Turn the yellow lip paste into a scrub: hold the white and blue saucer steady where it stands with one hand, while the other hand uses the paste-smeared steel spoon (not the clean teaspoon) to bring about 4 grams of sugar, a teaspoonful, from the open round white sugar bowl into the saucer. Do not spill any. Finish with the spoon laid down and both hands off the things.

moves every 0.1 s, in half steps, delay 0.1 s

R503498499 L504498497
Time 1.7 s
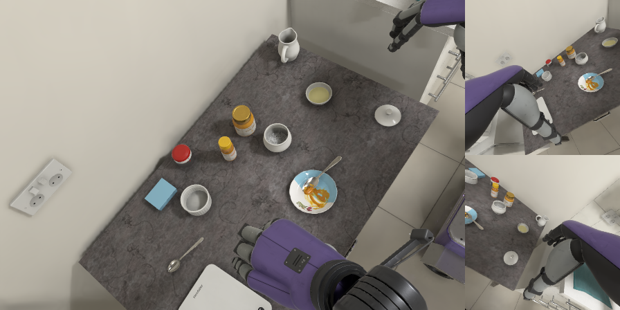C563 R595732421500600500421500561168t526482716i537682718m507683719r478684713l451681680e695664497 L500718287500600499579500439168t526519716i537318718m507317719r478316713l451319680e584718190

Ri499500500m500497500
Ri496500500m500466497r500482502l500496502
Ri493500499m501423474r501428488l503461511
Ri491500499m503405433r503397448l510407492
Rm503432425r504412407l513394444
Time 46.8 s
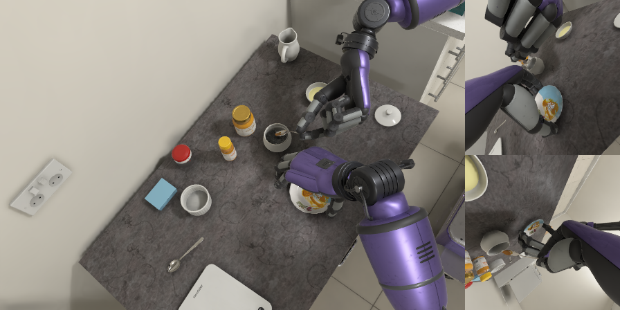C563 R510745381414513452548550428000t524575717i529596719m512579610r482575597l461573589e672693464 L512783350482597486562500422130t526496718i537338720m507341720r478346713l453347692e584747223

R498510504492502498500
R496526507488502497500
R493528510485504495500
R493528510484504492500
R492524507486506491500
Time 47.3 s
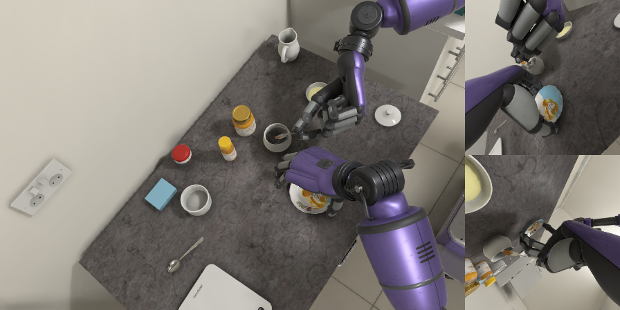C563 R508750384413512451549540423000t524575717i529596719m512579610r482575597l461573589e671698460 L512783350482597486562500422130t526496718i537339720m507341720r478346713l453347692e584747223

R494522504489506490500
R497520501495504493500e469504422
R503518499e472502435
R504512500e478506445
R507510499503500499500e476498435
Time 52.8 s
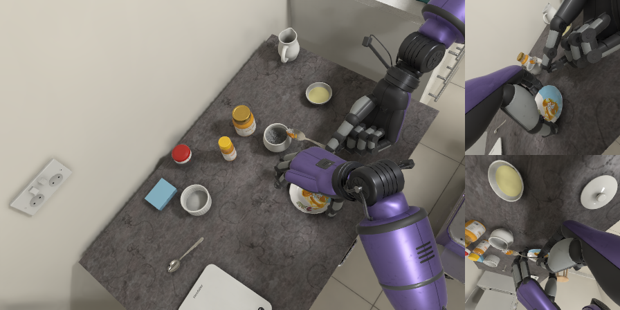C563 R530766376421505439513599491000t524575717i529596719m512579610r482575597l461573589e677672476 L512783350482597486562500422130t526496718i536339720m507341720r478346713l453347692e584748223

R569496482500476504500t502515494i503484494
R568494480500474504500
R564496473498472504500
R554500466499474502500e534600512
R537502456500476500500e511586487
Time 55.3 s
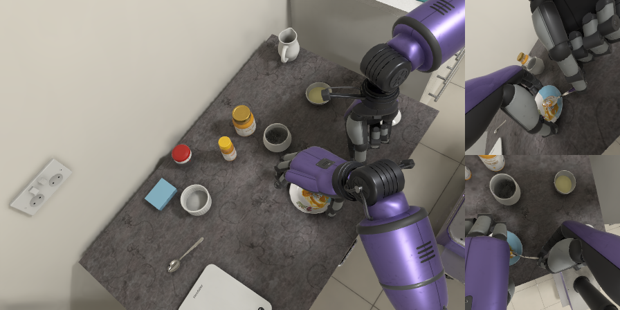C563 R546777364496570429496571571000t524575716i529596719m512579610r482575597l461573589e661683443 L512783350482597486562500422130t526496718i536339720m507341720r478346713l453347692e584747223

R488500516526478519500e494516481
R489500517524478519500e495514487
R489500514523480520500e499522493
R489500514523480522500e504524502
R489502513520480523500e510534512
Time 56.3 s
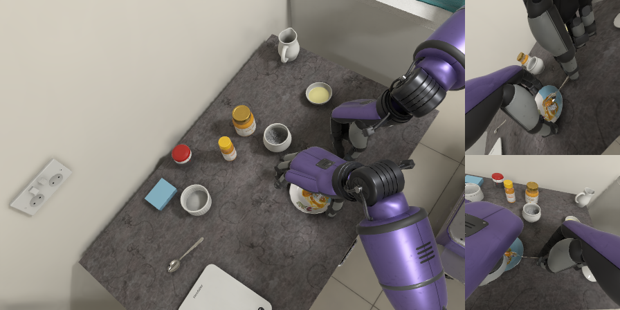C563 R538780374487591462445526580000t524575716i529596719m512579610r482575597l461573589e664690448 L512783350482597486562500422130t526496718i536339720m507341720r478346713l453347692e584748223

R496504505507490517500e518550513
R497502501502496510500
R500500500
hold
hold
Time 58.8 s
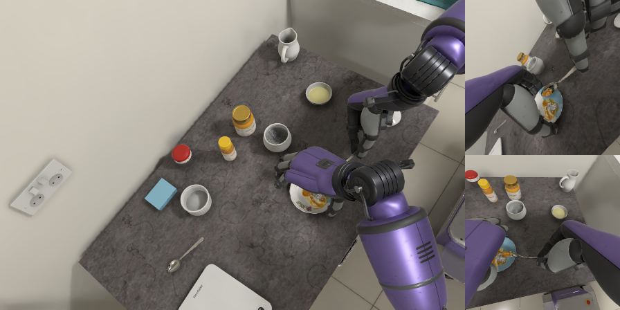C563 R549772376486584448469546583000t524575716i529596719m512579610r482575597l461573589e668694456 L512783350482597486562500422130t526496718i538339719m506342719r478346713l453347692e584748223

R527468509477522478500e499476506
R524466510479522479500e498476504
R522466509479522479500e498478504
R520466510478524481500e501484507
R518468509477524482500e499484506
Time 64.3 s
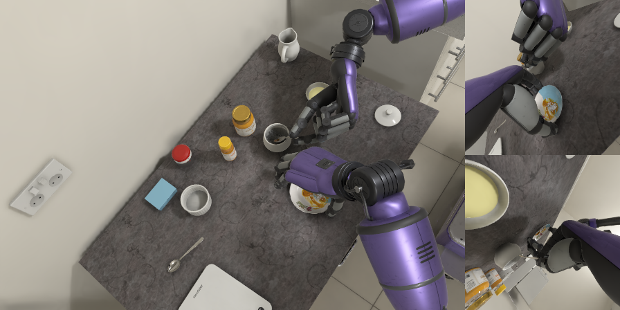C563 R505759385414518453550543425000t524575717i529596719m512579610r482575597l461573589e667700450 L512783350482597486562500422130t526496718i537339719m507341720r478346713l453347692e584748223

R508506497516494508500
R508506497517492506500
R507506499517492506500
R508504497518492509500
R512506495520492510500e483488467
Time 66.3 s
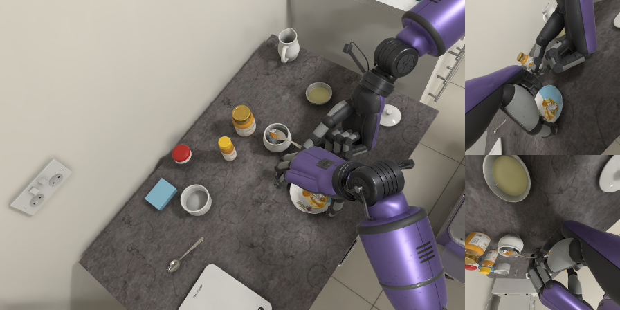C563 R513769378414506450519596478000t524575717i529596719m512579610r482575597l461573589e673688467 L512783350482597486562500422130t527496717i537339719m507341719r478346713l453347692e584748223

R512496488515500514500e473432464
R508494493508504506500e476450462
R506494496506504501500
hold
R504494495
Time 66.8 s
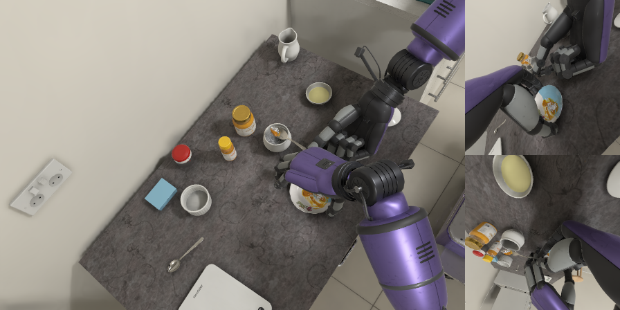C563 R515769377414499449505599489000t524575717i529596719m512579610r482575597l461573589e667665459 L512783350483597486562500422130t527496717i537339719m507341719r478346713l453347692e584748223

hold
hold
hold
hold
R504494493
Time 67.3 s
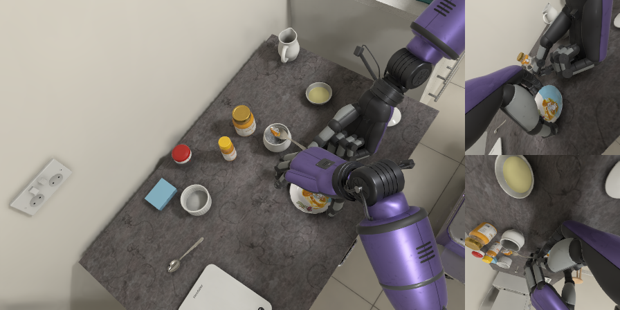C563 R515769377414501449507599490000t524575717i529596719m512579610r482575597l461573589e666664458 L512783350482597486562500422130t527496717i537339719m507341719r478346713l453347692e584748223

R504492491
hold
hold
R505496494
hold
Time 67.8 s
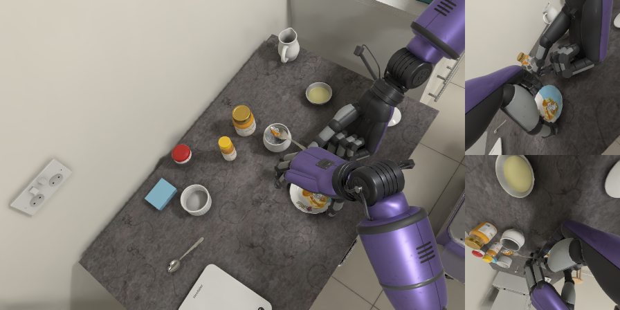C563 R515768376414501449507599490000t524575717i529596719m512579610r482575597l461573589e666663458 L512783350482597486562500422130t527496717i537339719m507341719r478346713l453347692e584748223

Lt499491501m501503500
hold
R511494492500500500500
R521492488500498500500
R534490485500494500500
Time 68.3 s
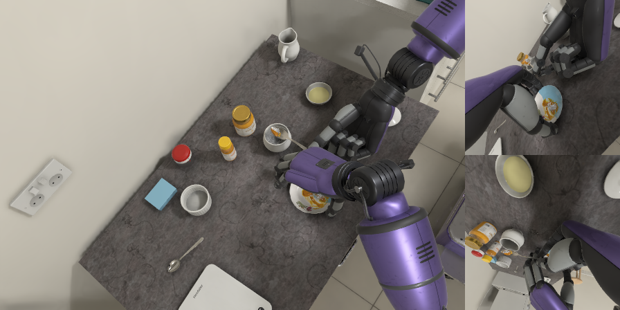C563 R516768376414501449506599491000t524575717i529596719m512579610r482575597l461573589e666663458 L512783350482597486562500422130t526496717i537339719m507341719r478346713l453347692e584748223

R544490483501492498500
R550486484503490499500
R553484477503488499500
R561486472504484497500
R564488473504480497500
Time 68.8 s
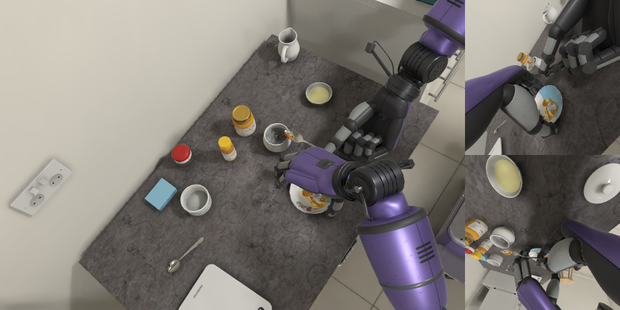C563 R528767373418504443510599492000t524575717i529596719m512579610r482575597l461573589e669657463 L512783350483597486562500422130t526496717i537339719m507341719r478346713l453347692e584748223

R566486474503478499500
R570490476503476499500t503516494
R564490469503474499500
R556494463503474499500
R536498453503476499500
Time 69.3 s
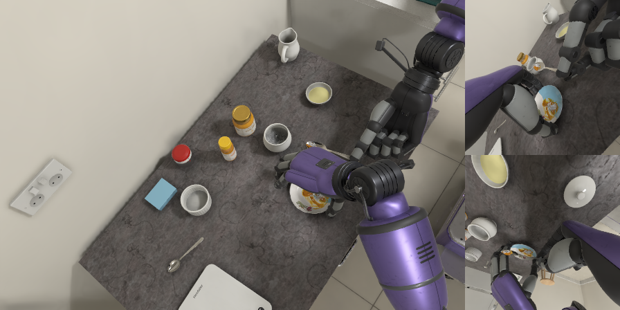C563 R546765367431509429515599498000t524575717i529596719m512579610r482575597l461573589e677661477 L512783350482597486562500422130t526496717i537339719m507341719r478346713l453347692e584748223

R519502443501478498500
R507504436501482498500
R500506440501484498500e485588471
R495508442500484500500e485588466
R491510449501486498500e481586457
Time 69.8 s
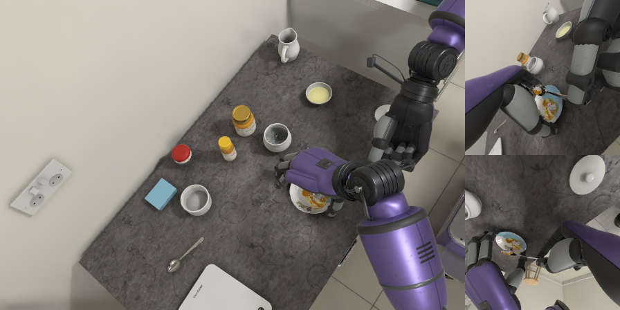C563 R550767352445514418519598504000t524575717i529596719m512579610r482575597l461573589e676675475 L512783350482597486562500422130t526496717i537339719m507341719r478346713l453347692e584748223

R488510465504482495500e483584454
R487508485510478494500e480576446
R486506506517476493500e474550439
R485502517521478493500e468522433 Lt501491501
R484498519528482493500e463504426
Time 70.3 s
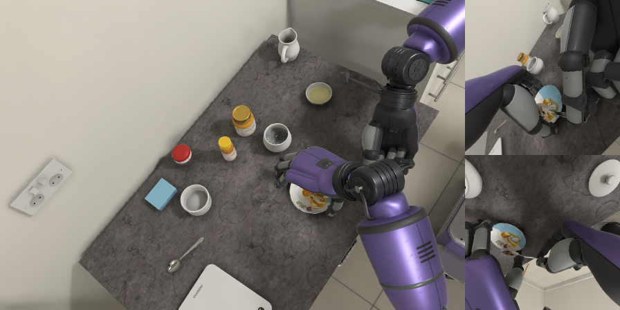C563 R547771347465526410524596518000t524575717i529596719m512579610r482575597l461573589e671689463 L512783350482597486562500422130t526496717i537339719m507341719r478346713l453347692e584748223

R485498517531484495500e460498418
R488498516531482500500e463496420
R489502517530482503500e468498424
R490508520530482508500e474504434
R490510520530480512500e482502447
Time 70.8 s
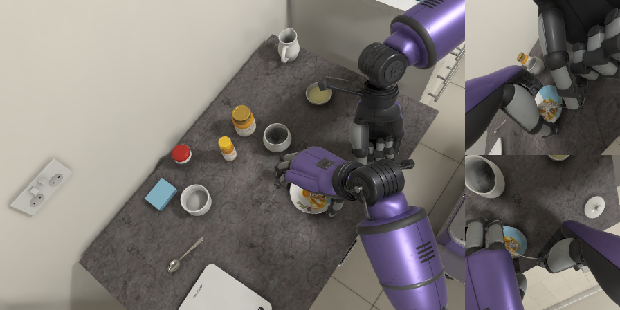C563 R545773353484550415520586546000t524575717i529596719m512579610r482575597l461573589e663686446 L512783350482597486562500422130t526496718i537339719m507342719r478346713l453347692e584748223

R492512521528480516500e483504458
R490512520525480517500e489510468
R489508522525478517500e491506469
R489508522525478517500e489508468
R488502521525478517500e493510472
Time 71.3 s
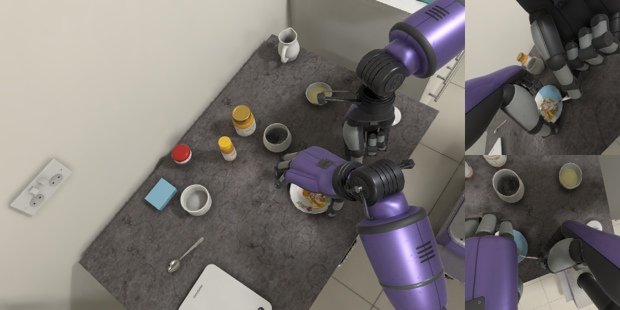C563 R543778360494567426498574567000t524575717i529596719m512579610r482575597l461573589e660685439 L512783350482597486562500422130t526496718i537339719m507342719r478346713l453347692e584748223

R487502522523476516500e493508472
R482500523523476518500e495510478
R481498522522476519500e496514485
R482498518520476519500e499514488
R483498516519476520500
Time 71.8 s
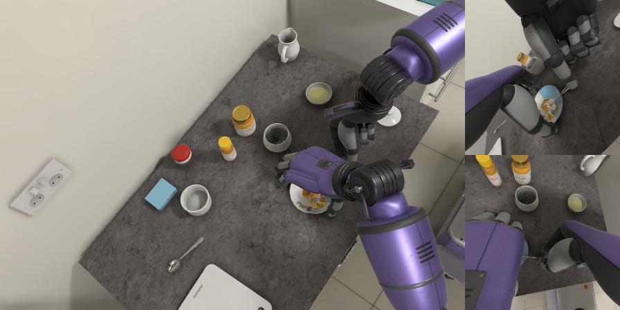C563 R538780367500580440471557577000t524575717i529596719m512579610r482575597l461573589e660685437 L512783350482597486562500422130t526496718i537339719m507342719r478346713l453347692e584748223

R484498514521476521500e502510501
R485496513520478523500e504522506
R485496513519480525500e507532512
R486496511518482527500e510538516
R489498508518482527500e512544517
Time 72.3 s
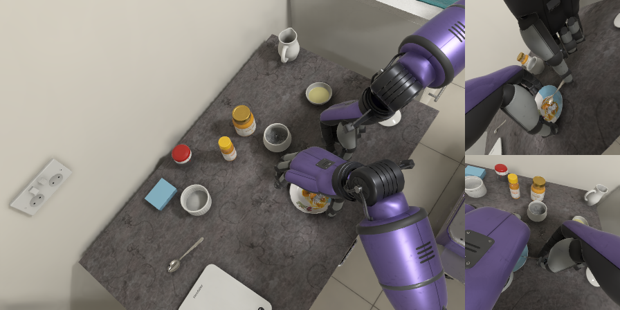C563 R533781373496590456445535576000t524575717i529596719m512579610r482575597l461573589e661687441 L512783350482597486562500422130t526496718i537339719m507342719r478346713l453347692e584748223

R490498506518482527500e516544521
R491498505515484525500e515536520
R495500502510488520500e512538512
R497498501505494513500
hold
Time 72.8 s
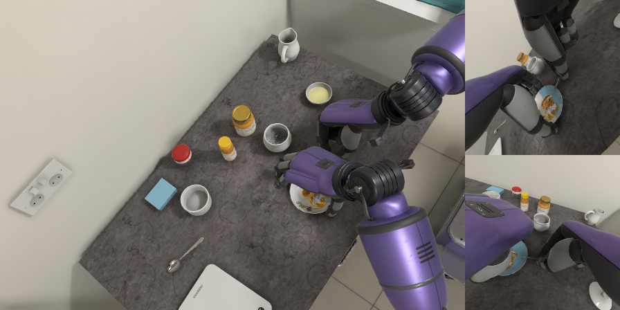C563 R530781376483593468430511570000t524575717i529596719m512579610r482575597l461573589e665694447 L512783350482597486562500422130t526496718i537339719m507342719r478346713l453347692e584748223

R502498496499498502500
hold
hold
hold
hold
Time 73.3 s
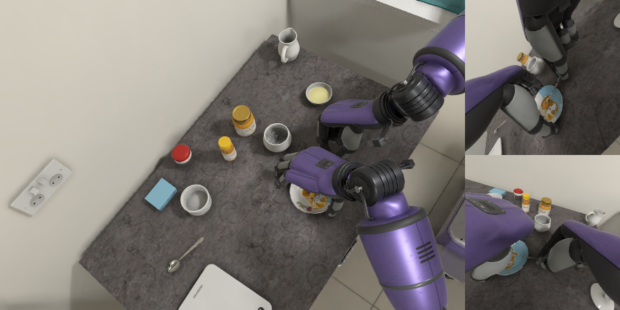C563 R529781375482593468429510569000t524575717i529596719m512579610r482575597l461573589e665695448 L512783350482597486562500422130t526496718i537339719m507342719r478346713l453347692e584748223

R502498501
R501498503
hold
hold
hold
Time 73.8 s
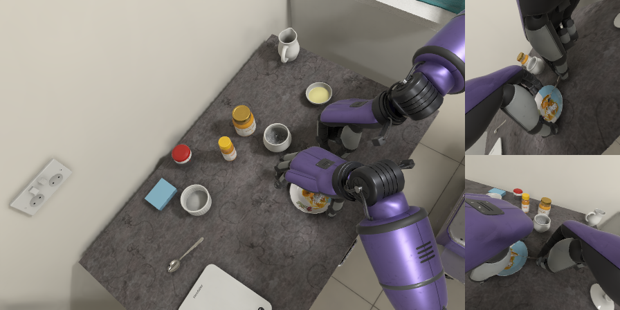C563 R529781376482593468429511569000t524575717i529596719m512579610r482575597l461573589e666695449 L512783350482597486562500422130t526496718i537339719m507342719r478346713l453347692e584748223

R511490501498508495500
R521482503493514488500
R530472503488518483500
R533470505485522480500
R534472503482524478500
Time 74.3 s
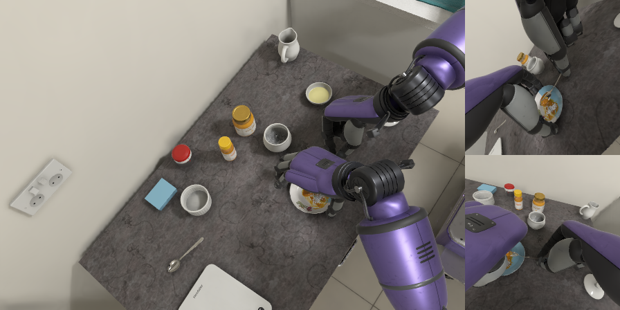C563 R534777377486592463438521576000t524575717i529596719m512579610r482575597l461573589e665694449 L512783350482597486562500422130t526496718i537339719m507342719r478346713l453347692e584748223

R535474501482524478500
R532476502482524478500
R530476503482524478500e488484483
R530476503482522478500e487468489
R527472504482522478500e490462493
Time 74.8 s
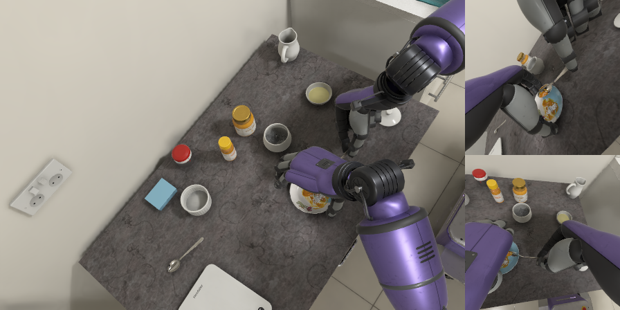C563 R542771377492586450464544582000t524575717i529596719m512579610r482575597l461573589e665693450 L512783350482597486562500422130t526496718i537339719m507342719r478346713l453347692e584748223

R524470505482524478500e490466488
R522470504482524478500e490478484
R520470505481522480500e491484487
R520472505481522480500e491482487
R515472505480524481500e494484490
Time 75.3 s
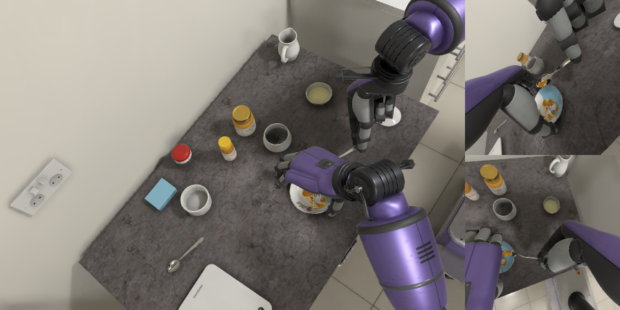C563 R548764378493578438493562578000t524575717i529596719m512579610r482575597l461573589e665684452 L512783350482597486562500422130t526496718i537339719m507342719r478346713l453347692e584748223

R514472503480524481500e493488488
R512476503479524483500e492490489
R508476502479524483500e495498488
R504476502478524485500e495500488
R501478498478524485500e494498486
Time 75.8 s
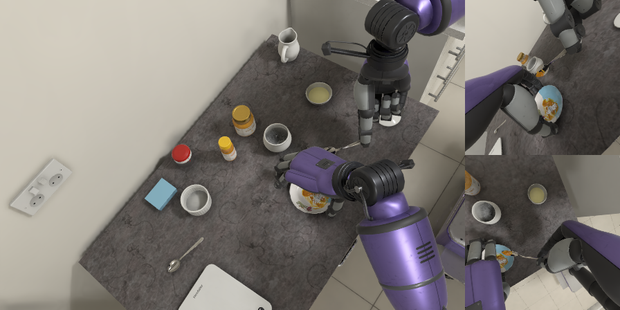C563 R550757378487566426521574563000t524575717i529596719m512579610r482575597l461573588e666680455 L512783350482597486562500422130t526496718i537339719m507342719r478346713l453347692e584748223

R497480496478524487500e494506486
R495482496477526489500e495520488
R495486493477526489500e499516493
R491488491476526490500e496508494
R486488491476526490500
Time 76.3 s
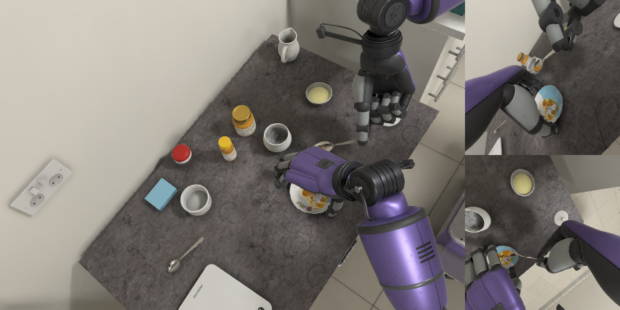C563 R548752376475552419544581539000t524575717i529596719m512579610r482575597l461573588e667680458 L512783350482597486562500422130t526496718i537339719m507342719r478346713l453347692e584748223

R483488494478524491500
R483490494478524491500e498526486
R479492492477526493500e501516494
R478490496477528493500e499520493
R476488499477526493500e498522490
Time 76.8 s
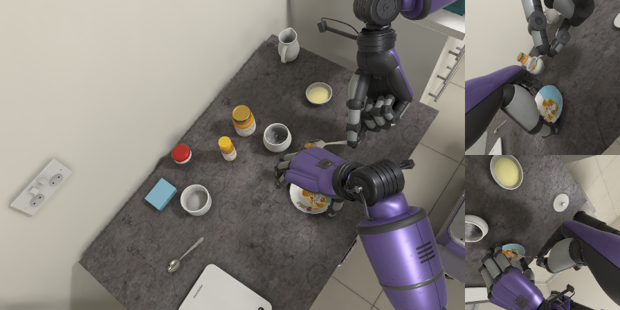C563 R541749374458538417557582509000t524575717i529596719m512579610r482575597l461573589e669683461 L512783350482597486562500422130t526496718i537339719m507342719r478346713l453347692e584748223

R473490500477526493500e495518487
R471492499477528493500e497526488
R470490503476528495500e499534488
R469492505476528495500e497530488
R466494506478528496500e495526487
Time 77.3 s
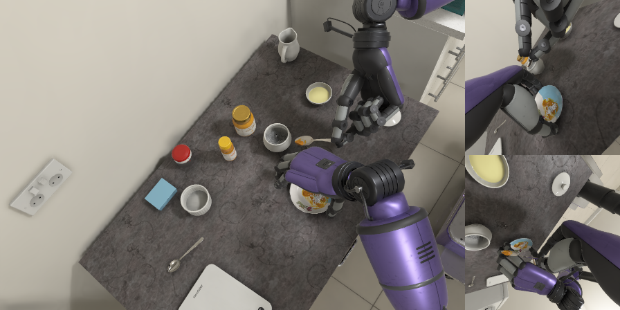C563 R531746375440525424562575476000t524575717i529596719m512579610r482575597l461573588e671687464 L512783350482597486562500422130t526496718i537339719m507342719r478346713l453347692e584748223

R463494507478528496500e494526484
R463492508478528496500e494534479
R462494510478528496500
R462498510478528494500
R462498510478528496500
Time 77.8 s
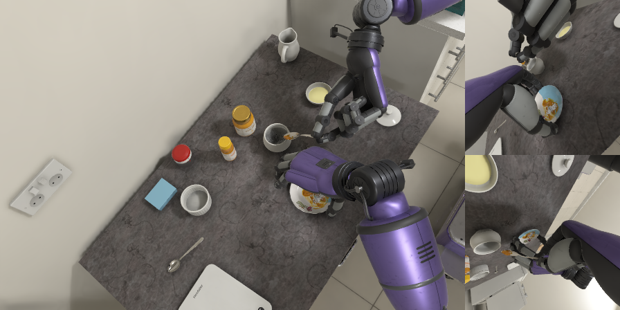C563 R519745378423515438556562446000t524575717i529596719m512579610r482575597l461573588e672693464 L512783350482597486562500422130t526496718i537339719m507342719r478346713l453347692e584748223

R466498510481524498500
R473498509486520497500
R487498505493512501500
hold
hold
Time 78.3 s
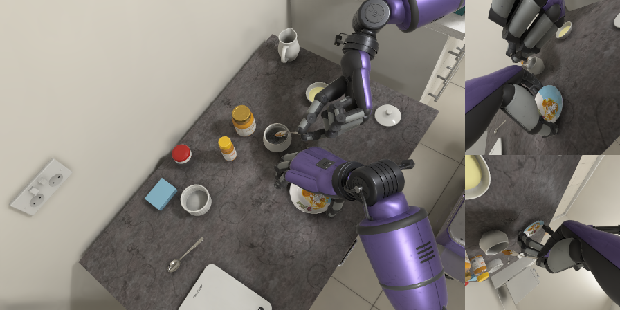C563 R511745381415511449548552430000t524575717i529596719m512579610r482575597l461573589e673699463 L512783350482597486562500422130t526496718i537339719m507342719r478346713l453347692e584748223

hold
R504496497500500500500
hold
R500498500496502498500
R494504504492504494500
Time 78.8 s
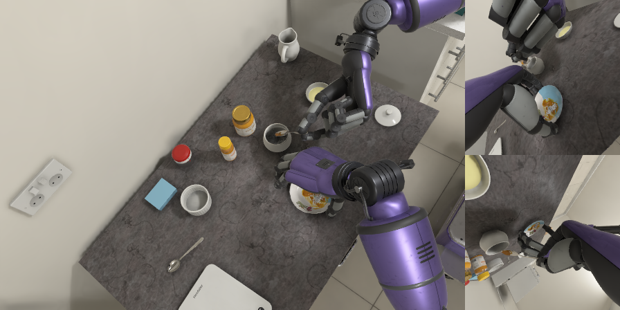C563 R511745381414511450548552429000t524575717i529596719m512579610r482575597l461573589e674700463 L512783350482597486562500422130t526496718i537339719m507342719r478346713l453347692e584748223

R489512508486506491500
R486518511482510487500
R488522512480510486500
R488522510482508487500e471506428
R491524509487508489500
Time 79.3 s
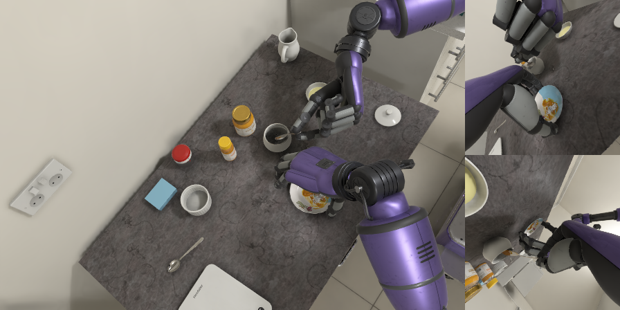C563 R507750384413514453549535420000t524575717i530596719m512579610r482575597l461573588e671704456 L512783350482597486562500422130t526496718i537339719m507342719r478346713l453347692e584748223

R495520506492506494500
R503518504496504498500
R504516500
R504510500502502501500
R505504498504500500500
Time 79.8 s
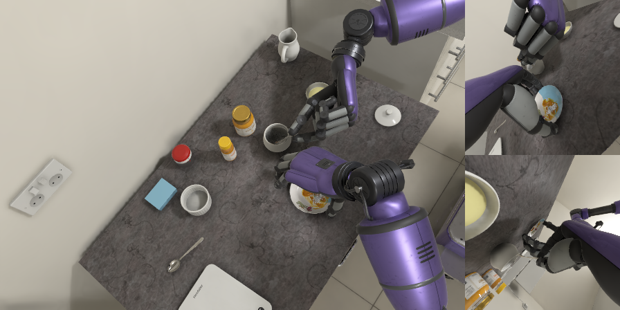C563 R504756386412514454548527417000t524575717i530596719m512579610r482575597l461573589e669705449 L512783350482597486562500422130t526496718i537339719m507342719r478346713l453347692e584748223

R508502497509498500500
R508500497512496503500
R507502499513496504500
R509506495514498507500 Lt499491500i500505501m500502500
R511508492515498510500
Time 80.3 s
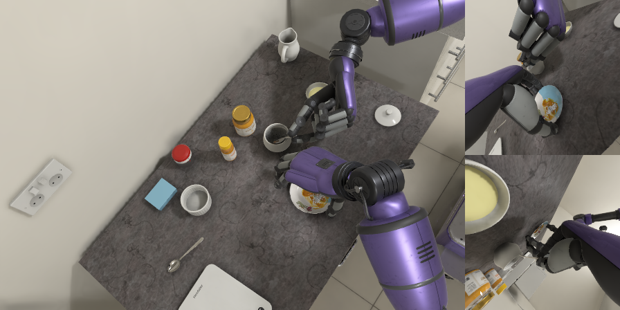C563 R504758386414516452550535421000t524575717i530596719m512579610r482575597l461573588e666703445 L512783350482597486562500422130t526496718i537339719m507341719r478346713l453347692e584748223

R511508496515498510500
R509506500516494508500
R510506498517492506500
R512504495517492506500
R511504496521492508500
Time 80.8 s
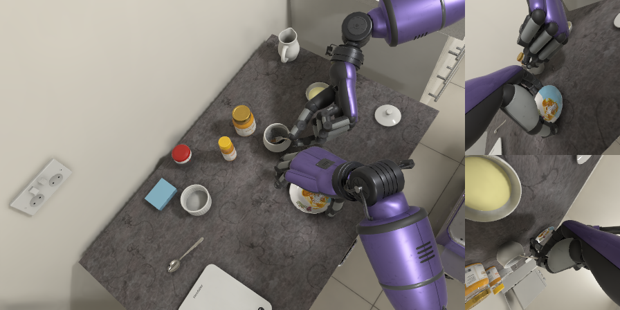C563 R504762385415515450550551430000t524575717i530596719m512579610r482575597l461573588e667703447 L512783350482597486562500422130t526496717i537339719m507341719r478346713l453347692e584748223

R511502496522492509500
R512502495522492506500
R510502494520494505500
R509500495519496507500
R509498495517496506500e487482476
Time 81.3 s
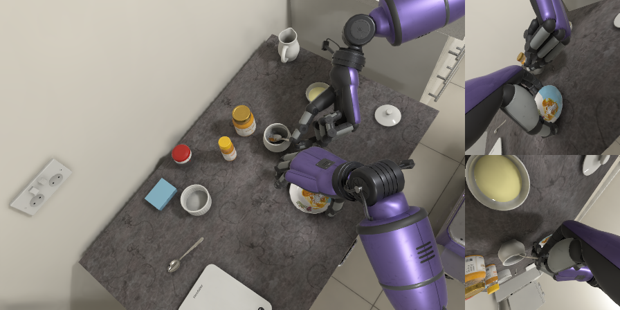C563 R505764383417518447550567444000t524575717i529596719m512579610r482575597l461573588e666699449 L512783350482597486562500422130t526496717i537339719m507341719r478346713l453347692e584748223

R512498495516496508500e488486483 Lt501492501i500506501m500503500
R512496495515496510500
R515500492517496511500
R516500490519496511500
R518502486519496511500
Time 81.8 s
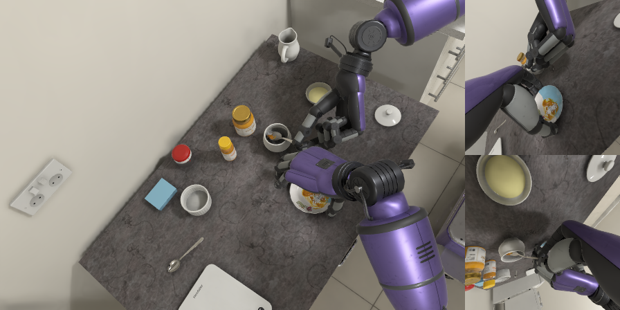C563 R507765382417518448544579457000t524575717i530596719m512579610r482575597l461573588e669695456 L512783350482597486562500422130t526496717i537339720m507341719r478346713l453347692e584748223

R520502485519496511500
R522504486522496515500
R521508488524496519500
R520510485525496521500
R517506484523498522500e493468496
